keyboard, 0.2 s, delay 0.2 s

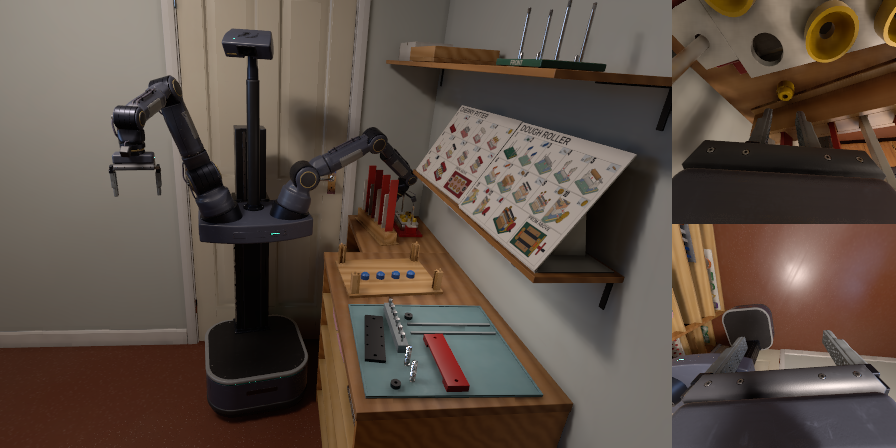R -587 423 1234, 0 100 0, -96 0 -29, 110. L 284 704 1976, -45 88 13, -28 0 -96, 33. Base. Camera 772, 2 37 93, 100 -7 0

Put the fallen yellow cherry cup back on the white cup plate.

L> a1 f11
